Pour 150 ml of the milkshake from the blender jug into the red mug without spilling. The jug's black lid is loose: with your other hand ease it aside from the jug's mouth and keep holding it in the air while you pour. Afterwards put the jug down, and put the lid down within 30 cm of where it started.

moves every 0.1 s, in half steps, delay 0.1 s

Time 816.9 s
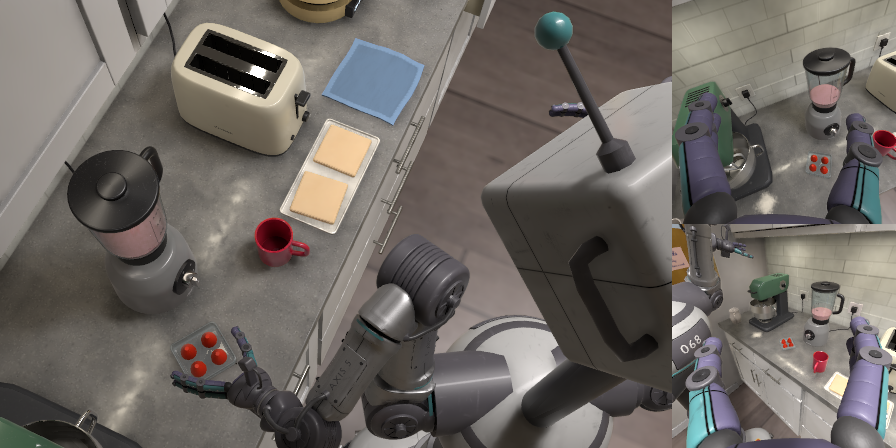C566 R591748396406507468467495594083t500450596i508549597m492549597e643736356 L464745313426529560567527569083t500550596i508451597m492451597e529715328

hold
L493502502t500496500i500504500m500504500
L485506507t500493500i500507500m500507500
L480508510t500490500i500510500m500510500
L479510512t500489500i500510500m500510500
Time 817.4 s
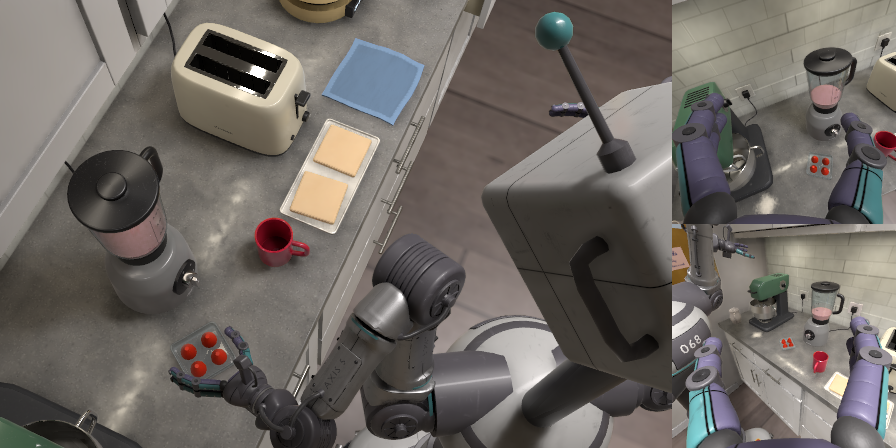C566 R591748396406507468467495594083t500450596i508549597m492549597e643736356 L461746314426529560567527569074t500543596i508458597m492458597e526715329

L484506508t500491500i500511500m500511500
L493502502t500493500i500511500m500511500
Lt500495500i500511500m500511500
Lt500495500i500510500m500510500
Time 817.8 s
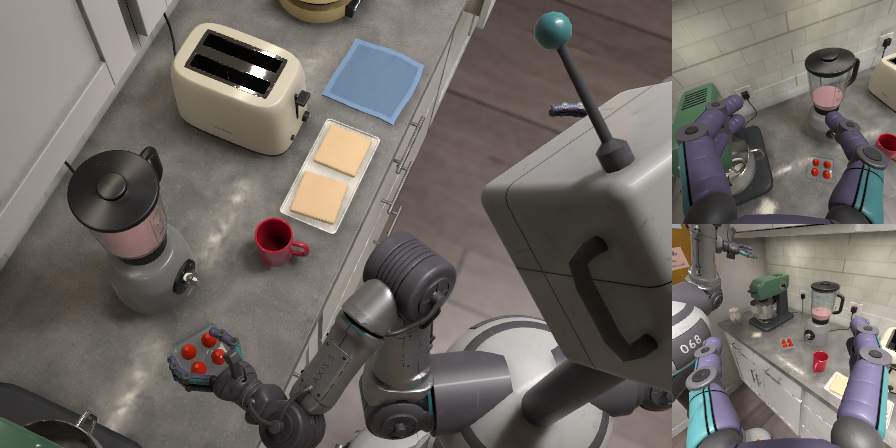C566 R591748396406507468467495594083t500450596i508549597m492549597e643736356 L459747315426529560567527569052t500534596i508471597m492471597e525715329

Lt500494500i500505500m500505500
Lt500493500i500504500m500504500
R498502499 L500504500t500500499i500504499m500504499
R500512500e500514500 L500514500t500486497i500515496m500515496e499514502
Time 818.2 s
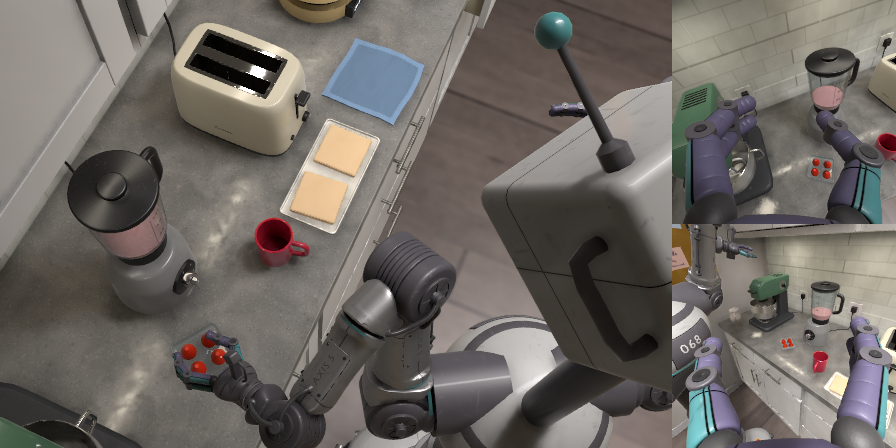C566 R590749396406507468467495594083t500450596i508549597m492549597e643736356 L459747315426529560567527569039t500528596i508477597m492477597e525715329

R500528500e500530500 L498528499t500501500i500501500m500501500e500532500
R500542500e500542500 L498540499t500498500i500497501m500497501e500542500
R501550498e502546501 L500550500t500501501e496542499
R501550498e502544501 L500550500t500499500e496540499
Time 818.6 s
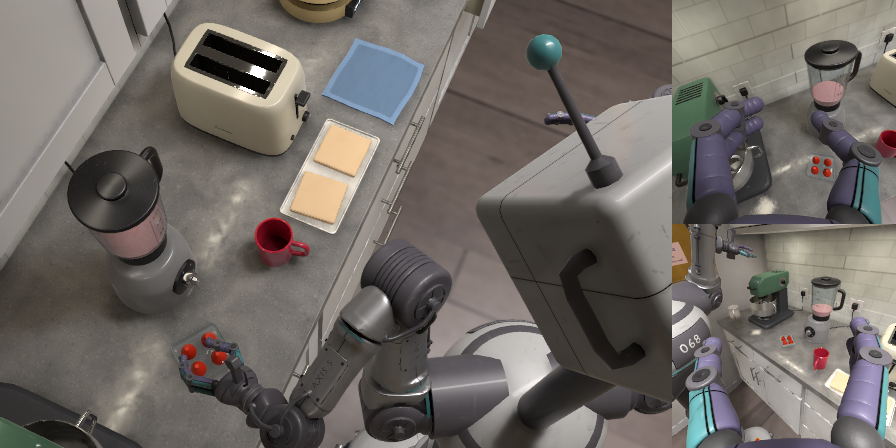C566 R591757396406507468467495594083t500450596i508549597m492549597e644745356 L459756315426529560567527569034t500524596i508479597m492479597e524723329

R500542500e500540500 L500542500i500498500m500498500e500540500
R500540500e500540500 L500540500e500540500
R500540500e500540500 L501540498e500540500
R500540500e500540500 L501540498e500540500
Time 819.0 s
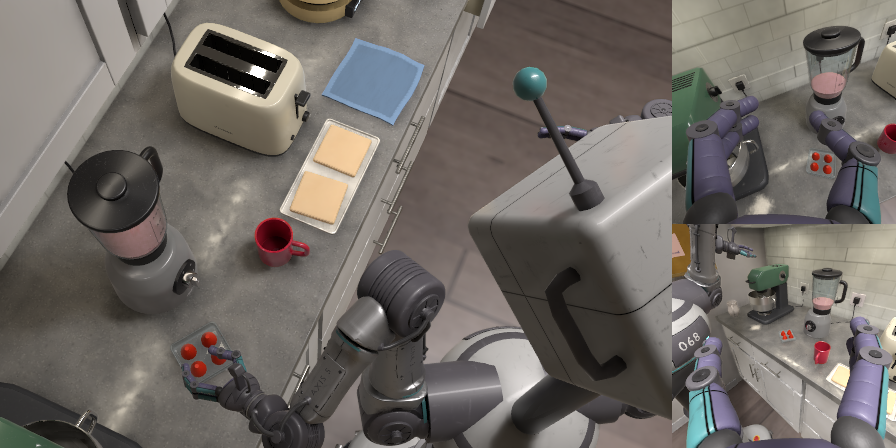C566 R591767396406507468467495594083t500450596i508549597m492549597e644754356 L459766315426529560567527569035t500523596i508477597m492477597e524732329

R498538499e500540500 L500538500e502540501
R498536499e500540500 L500536500e502540501
R501534498e498538499 L500534500e503540500
R501524498e497534498 L500524500e506540502
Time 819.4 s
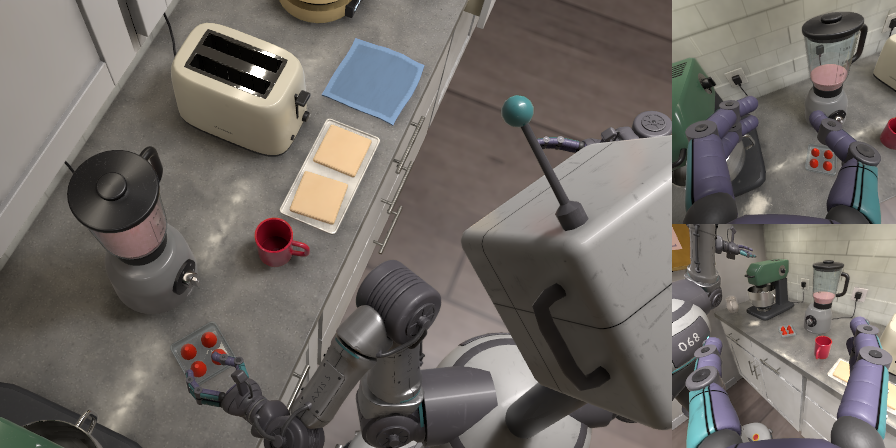C566 R591775396406507468467495594083t500450596i508549597m492549597e644762356 L459774315426529560567527569035t500523596i508477597m492477597e524741329

R500510500 L498510499
hold
hold
hold
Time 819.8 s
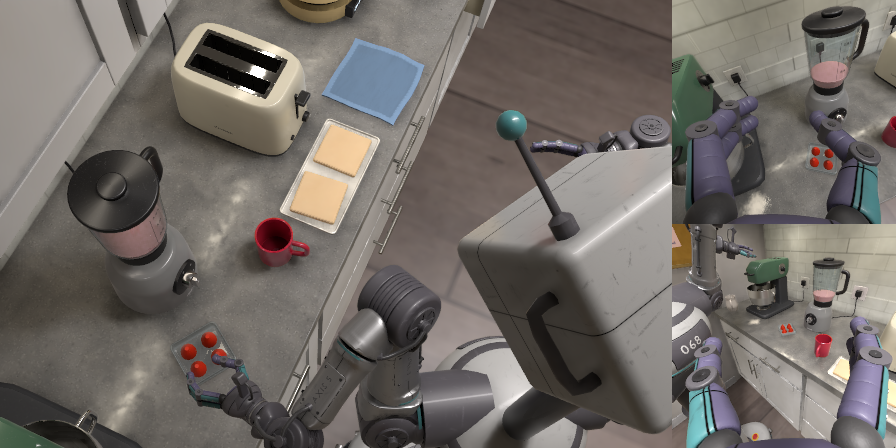C566 R591776396406507468467495594083t500450596i508549597m492549597e643764356 L459775315426529560567527569035t500523596i508477597m492477597e525744329

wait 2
L499502502
L495502506497504500500
L488504516493508502500
L482508524491510506500
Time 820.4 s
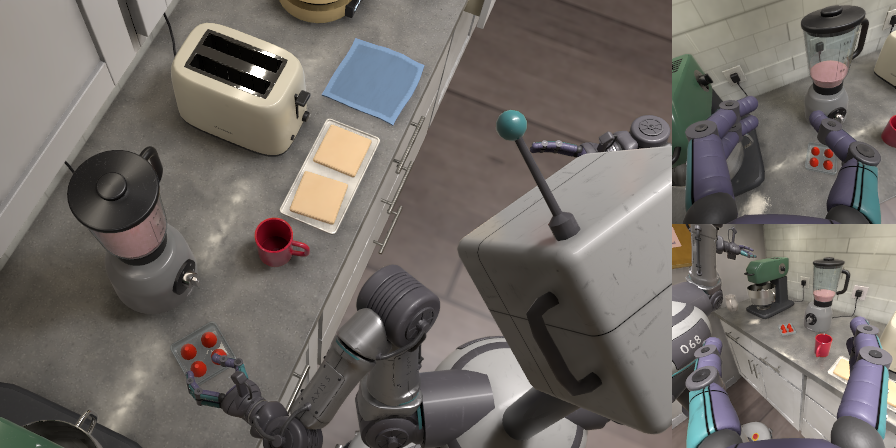C566 R591776396406507468467495594083t500450596i508549597m492549597e643764356 L458776316427530561568528568035t500523596i508477597m492477597e523744330

L477512535488514506500
L474516546488518506500
L470520555487524508500
L470528565487526511500
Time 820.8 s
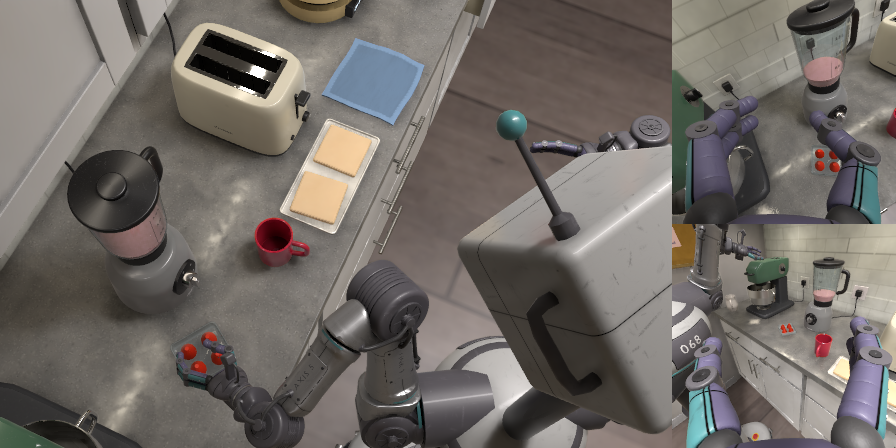C566 R591776396406507468467495594083t500450596i508549597m492549597e643764356 L453779325433532567574537556035t500523596i508477597m492477597e519746332

L470534575489530512500e469512512
L472540586491532513500e466514512
L478546595495534514500e463520517
L484552603501534513500e460524518
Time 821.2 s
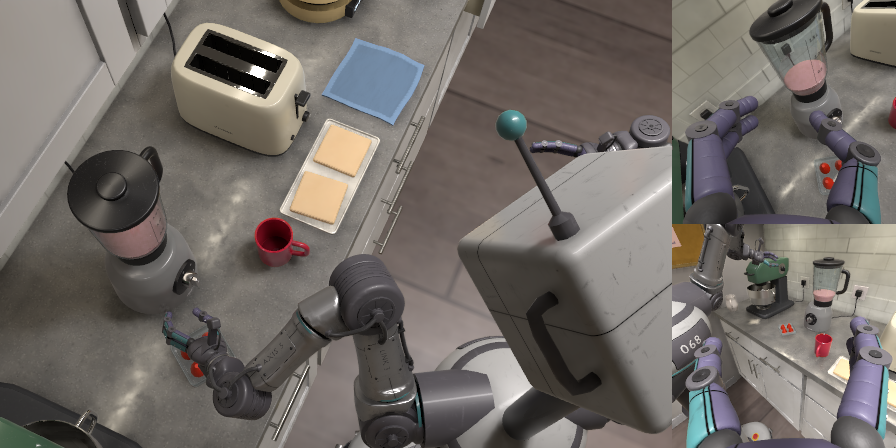C566 R591776396406507468467495594083t500450596i508549597m492549597e643764356 L447787342447532578580548535035t500523596i508477597m492477597e511749336

L494556607506534512500e460526518
L503558611511532513500e460528518
L512556613518528513500e458532516
L522552613525524511500e459534515
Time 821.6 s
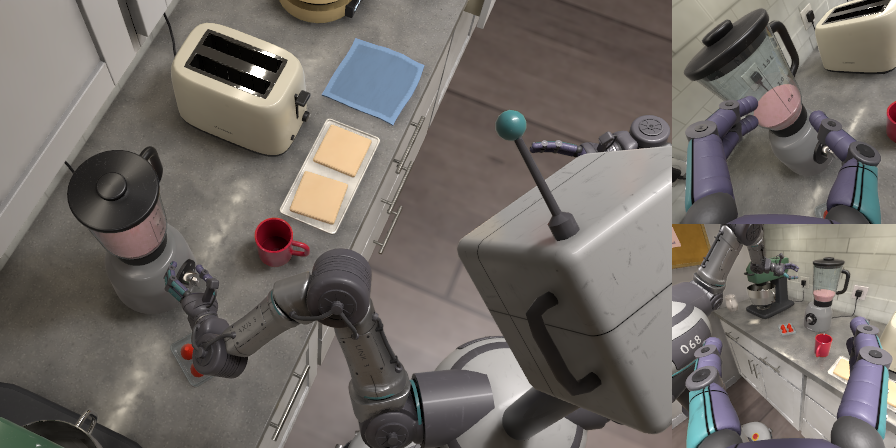C566 R591776396406507468467495594083t500450596i508549597m492549597e643764356 L446799367465523591582555518035t500523596i508477597m492477597e502755340

L530544608530518507500e462536514
L533534604533512502500e465536511
L535524598536504499500e464536508
L533514586537496497500e467536508
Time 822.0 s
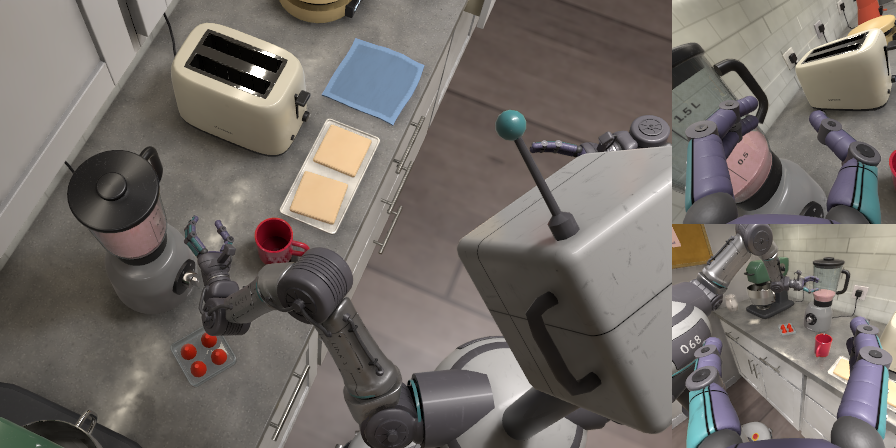C566 R591776396406507468467495594083t500450596i508549597m492549597e643764356 L453807390475500597582554521035t500523596i508477597m492477597e494763342

L529502576536488494500e469534505
L522492565537480490500e472534502
L514486555533476485500e473532500
L504482542529472481500e474532498
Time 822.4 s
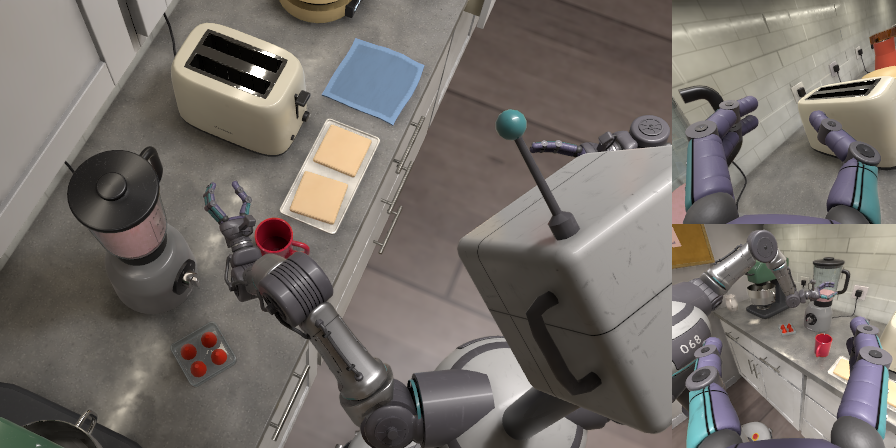C566 R591776396406507468467495594083t500450596i508549597m492549597e643764356 L458807406463475590580540544035t500523596i508477597m492477597e488770343

L491484533523468479500e475532497
L478490526512466477500e476532495
L469496519505466476500e476530492
L463500510502468474500e479528492
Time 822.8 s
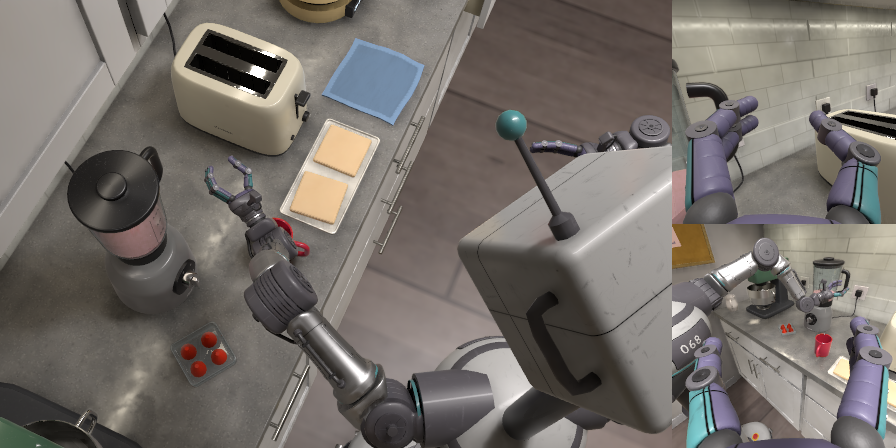C566 R591776396406507468467495594083t500450596i508549597m492549597e643764356 L454804413438472574571521567035t500523596i508477597m492477597e483777342

L460500503500472473500e480526490
L461500499499476474500e483522490
L464500496499480477500e486518492
L468502494498484479500e487516491
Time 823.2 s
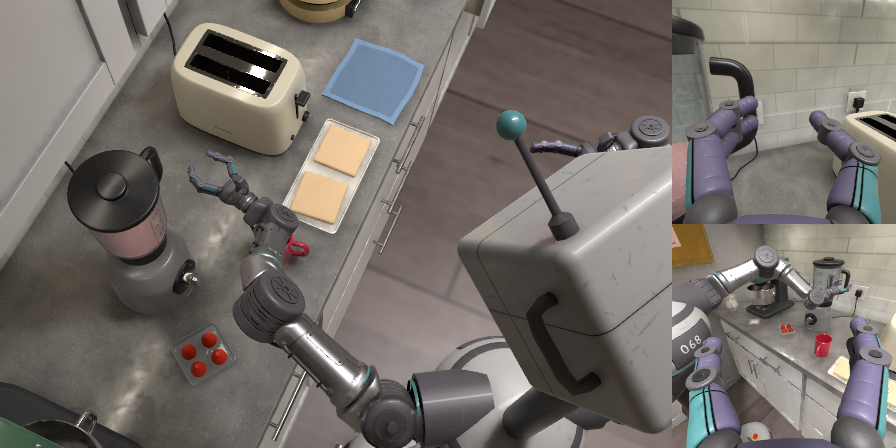C566 R591776396406507468467495594083t500450596i508549597m492549597e643764356 L445805413420486559559508581035t500523596i508477597m492477597e479782340

L470500493499486482500e489514492
L476500492499490484500e490512493
L482500494501492488500e493508492
L488500496500494493500
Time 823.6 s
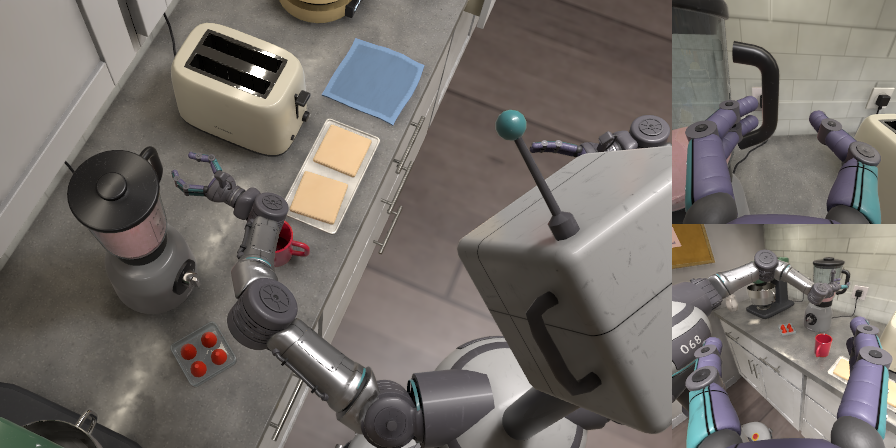C566 R591776396406507468467495594083t500450596i508549597m492549597e643764356 L439805411414498551551501586035t500523596i508477597m492477597e477785338

L494500498
hold
hold
L490498503
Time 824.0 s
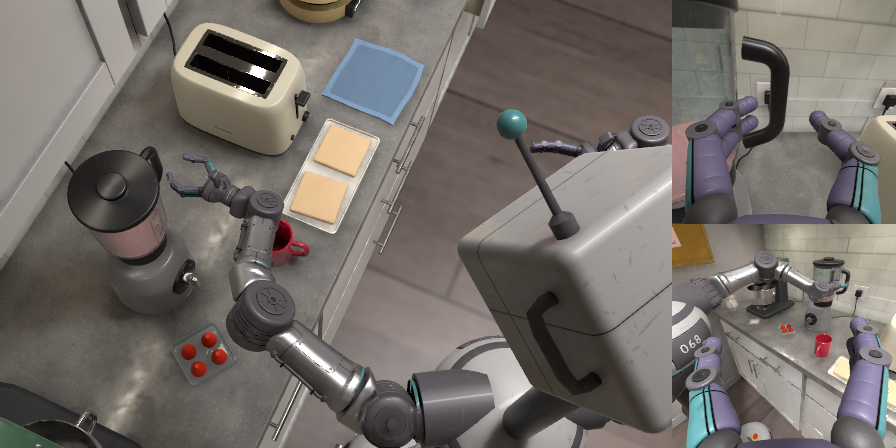C566 R591776396406507468467495594083t500450596i508549597m492549597e643764356 L438805411413500550550500587035t500523596i508477597m492477597e477785338

L479498509
L469500515
L464500516501502498500
L465500517
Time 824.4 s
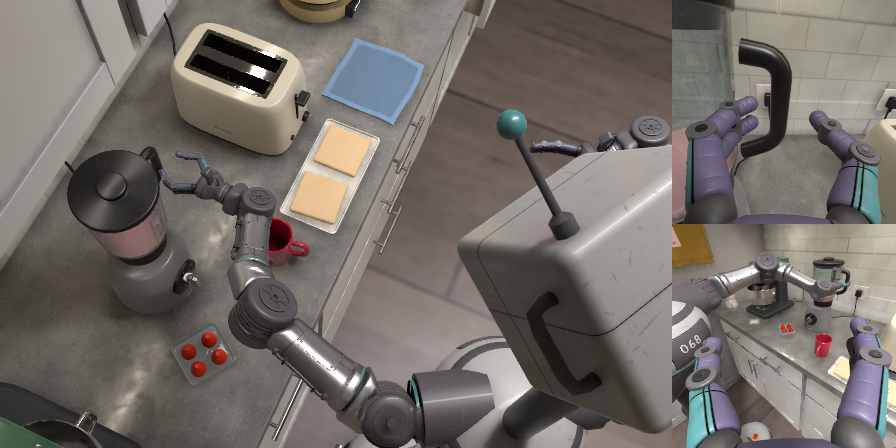C566 R591776396406507468467495594083t500450596i508549597m492549597e643764356 L433805414413500550550500587035t500523596i508477597m492477597e478787341

L467500518500502500500
L470498518500504500500
L472498514500506500500
L475498514500508500500
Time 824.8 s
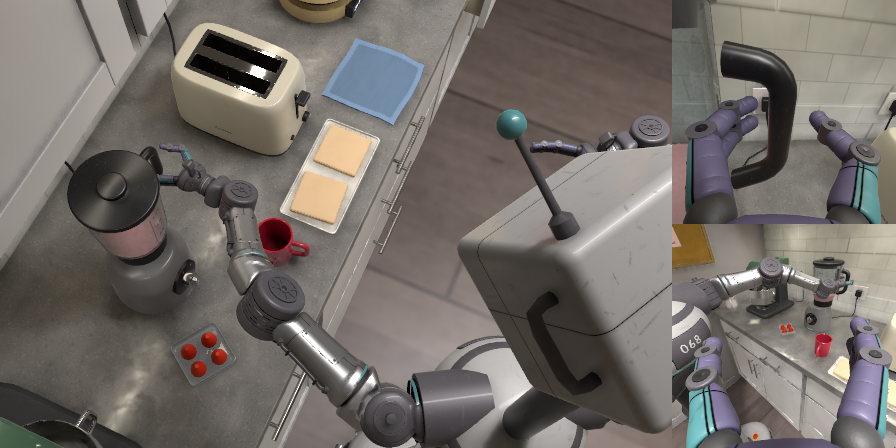C566 R591776396406507468467495594083t500450596i508549597m492549597e643764356 L426805417415500552552500585035t500523596i508477597m492477597e481791345

L476498512500510500500
L480498510500510500500
L482498507500508500500
L489498505
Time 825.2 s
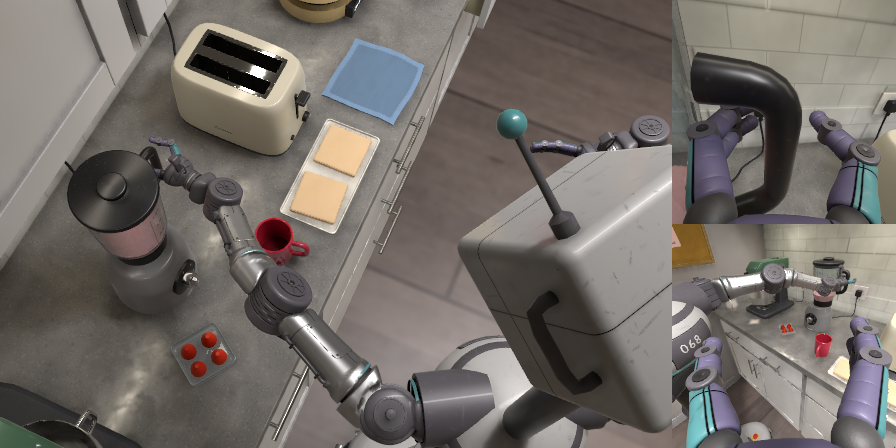C566 R591776396406507468467495594083t500450596i508549597m492549597e643764356 L421805420418500558558500582035t500523596i508478597m492477597e484796348

hold
hold
hold
hold
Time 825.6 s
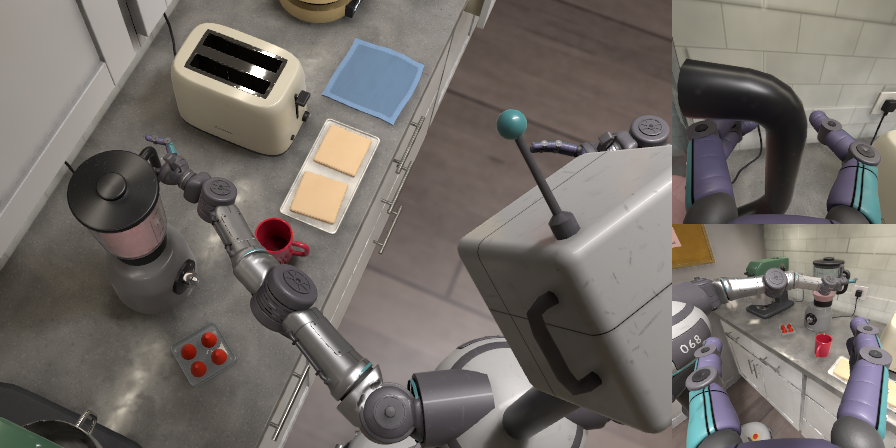C566 R590776396406507468467495594083t500450596i508549597m492549597e643764356 L420805421419500559559500581035t500523596i508477597m492477597e485797349

Lt500495502i500503502m500503502
Lt500480502i500508504m500507504
Lt500466498i500512505m500512505
Lt500458489i500515503m500515503
Li500510502m500511502
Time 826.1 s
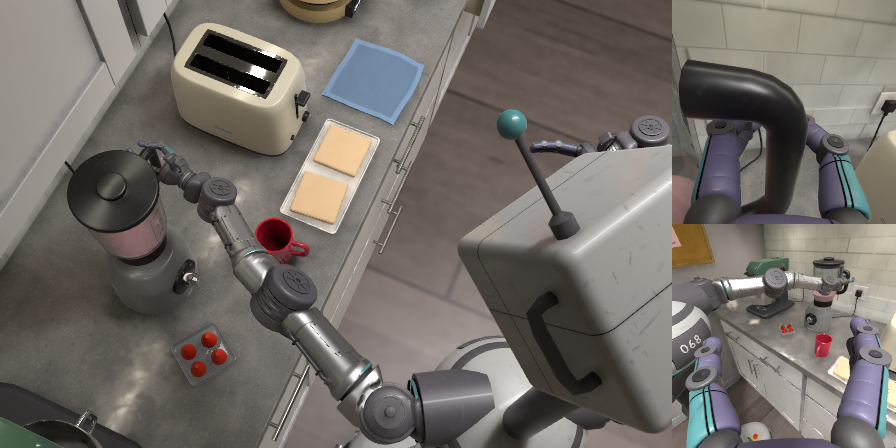C566 R591776396406507468467495594083t500450596i508549597m492549597e643764356 L420805421419500559559500581000t500494596i508486602m492486602e485797349

Lt500482491
Lt500489494
Lt500492495i500524492m500524492
Lt500496496i500549455m500549455
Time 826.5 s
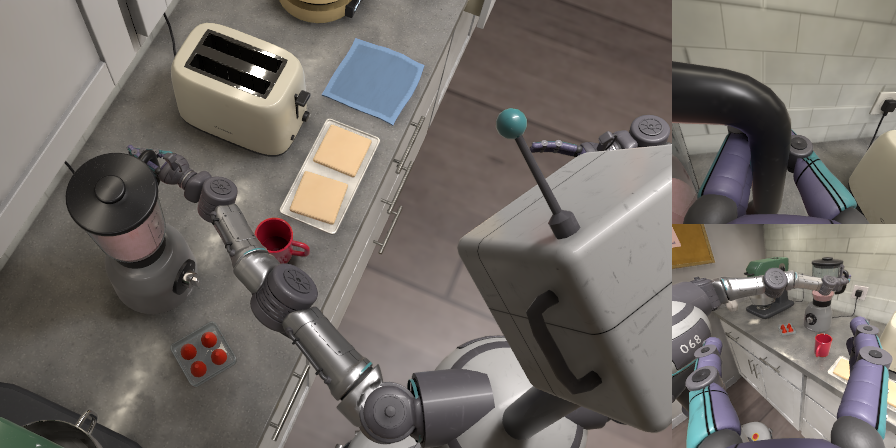C566 R591776396406507468467495594083t500450596i508549597m492549597e643764356 L420805421419500559559500581000t500489596i508488603m492487603e485797349

Lt500501494i500536421m500536420
Lt500503494i500506416m500508415
L503498502t500502493m500484436
Lt500502497i500478468m500477467
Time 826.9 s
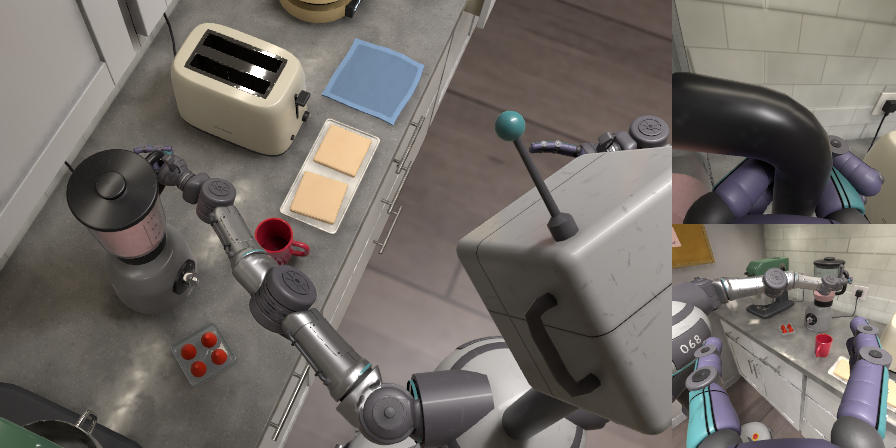C566 R590776396406507468467495594083t500450596i508549597m492549597e643764356 L420805421419500559559500581000t500493591i508523534m492524534e485797349

Lt500503498i500480481m500478479
Lt500503500i500477481m500475480
Lt500502500i500475481m500474480
L501498498496500502500i500473481m500472480
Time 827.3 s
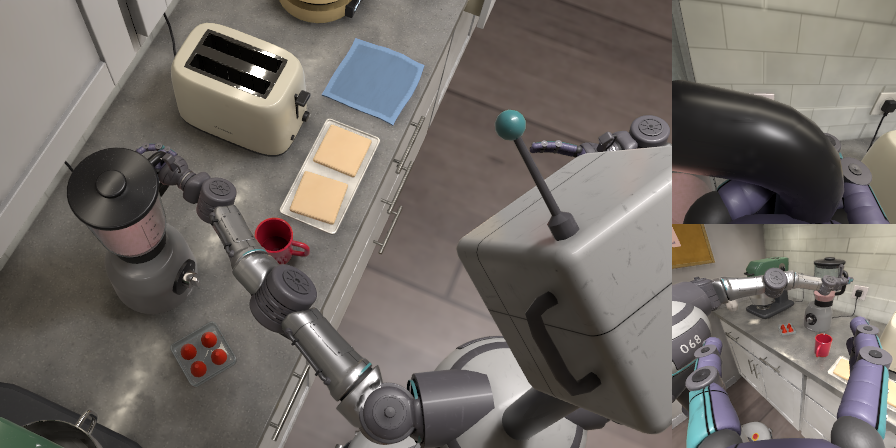C566 R590776396406507468467495594083t500450596i508549597m492549597e643764356 L420805421419500559559500581000t500495589i508523533m492523532e485797349

L501496498494500505500i500472481m500470481
L503494500491500506500i500470482m500468482
L503494500490500507500i500469481m500468481
L501492498487500508500
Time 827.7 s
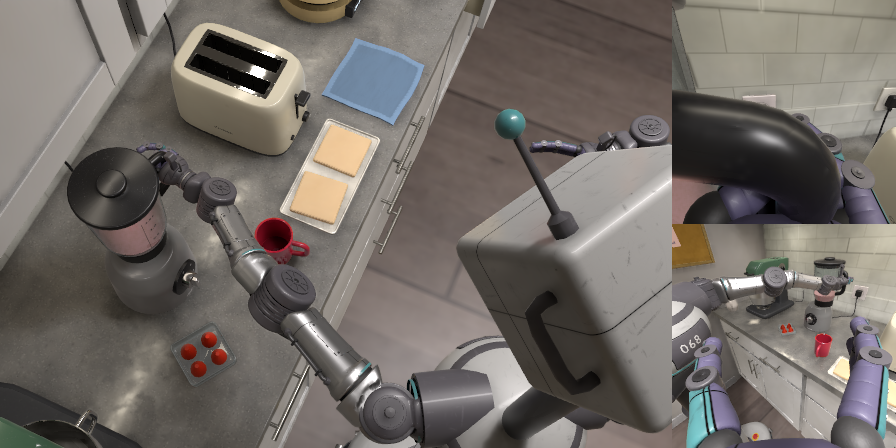C566 R590776396406507468467495594083t500450596i508549597m492549597e643764356 L420804421419500559559507580000t500496590i508523532m492523532e484796349

L501492498486498509500
L501490498486498509500
L504486498486500509500
L506474495489500505500
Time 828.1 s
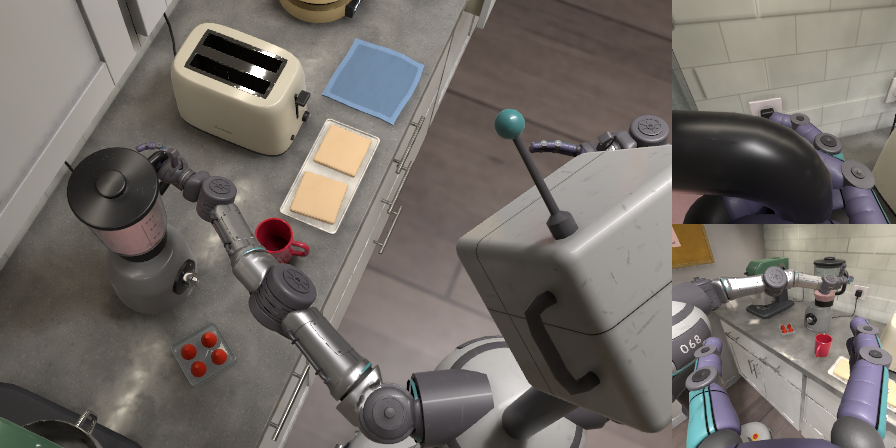C566 R590776396406507468467495594083t500450596i508549597m492549597e643764356 L420803421419499559558519579000t500496590i508523532m492523532e484795349

L509464491493500502500
L509464491
L508472493
L504482495
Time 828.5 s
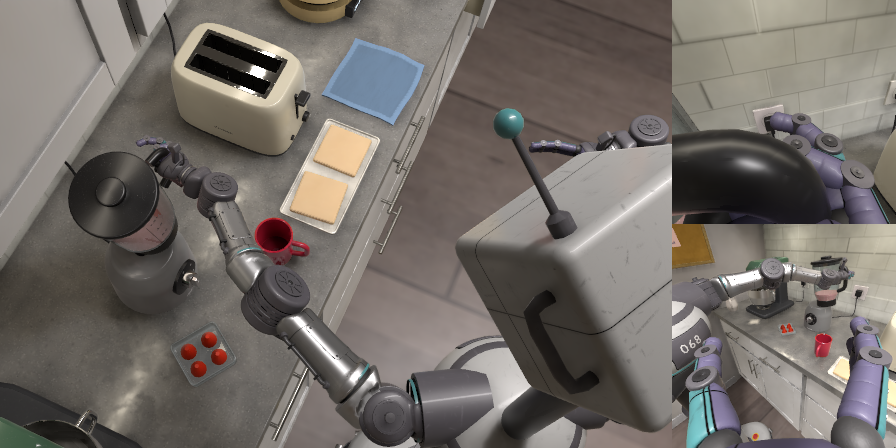C566 R590776396406507468467495594083t500450596i508549597m492549597e643764356 L421797420419499559558520579000t500497590i508523532m492524531e482789346

L502486497t500498499
hold
L502494497490500500500
L504496495487500501500
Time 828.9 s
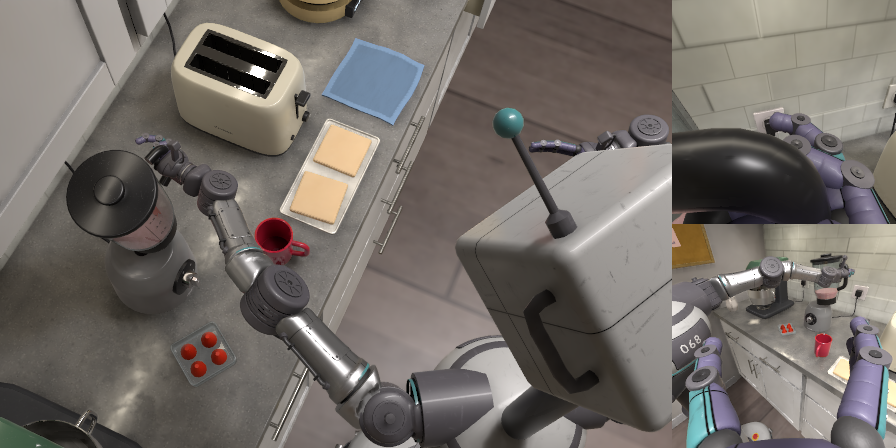C566 R590776396406507468467495594083t500450596i508549597m492549597e643764356 L421796420419499559558520579000t500496590i508523532m492524531e482789346

hold
Lt500498499
L502496497490500500500
hold
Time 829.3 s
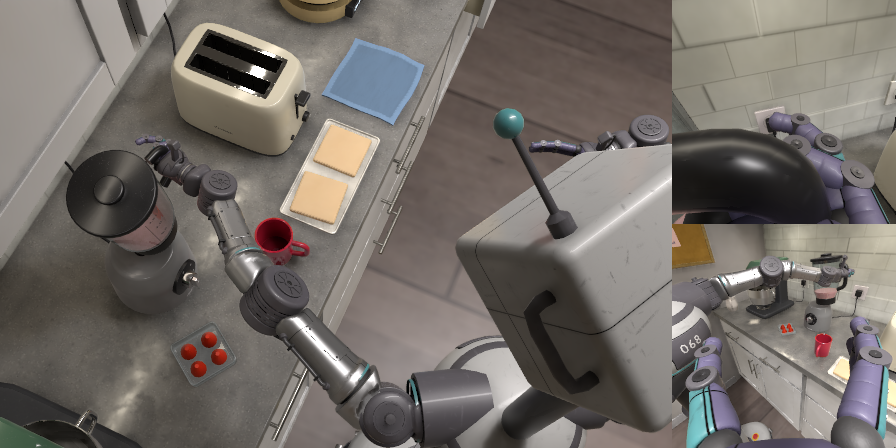C566 R590776396406507468467495594083t500450596i508549597m492549597e643764356 L421796420419500559558522579000t500496590i508523532m492524531e482788345

R500500497t500503500i500497500m500497500 L508494499490500503500
R497498498500504497500t500507500i500493500m500493500 L517496500489502505500
R491498499499506494500t500510500i500490500m500490500 L528496503486504505500
R487498498499508494500t500506502i500496501m500496501 L538494503485506507500
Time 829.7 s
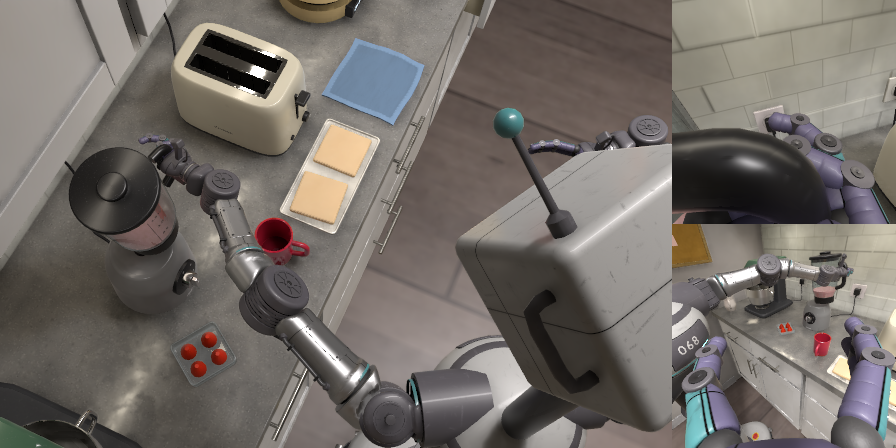C566 R589776396405509470469496595074t500457596i508542597m492542597e643763355 L424796421420500560558525577000t500496590i508523532m492524531e482787345

R480500497498510493500t500520502i500486502m500486502 L550494507481510509500t500498500
R475498497497514490500t500498499i500499499m500499499 L560496509480512510500
R471498499497516488500t500497498i500500499m500500499 L572496510480514510500
R466496500497518488500t500500499i500499499m500499499 L583498509480518510500
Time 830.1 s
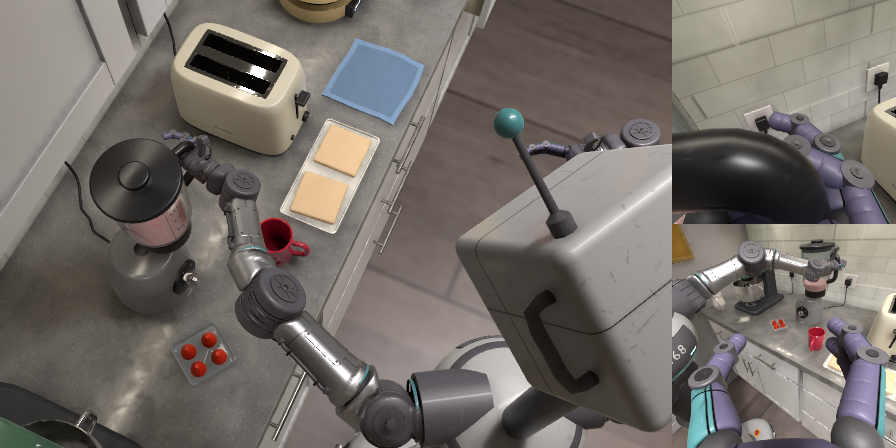C566 R583776396403515479479500598063t500462597i508537598m492537598e641760353 L437796423426500567563535569000t500496590i508523532m492525530e481781342

R458496499496520485500t500524497i500482499m500482499 L594500504484522508500
R454496499496522482500t500500499i500501500m500501500 L603500498489524505500
R450496498496524482500t500492499i500506499m500506499 L606502494490524503500t500497498
R448496497496526482500 L606508491490526503500e494492488
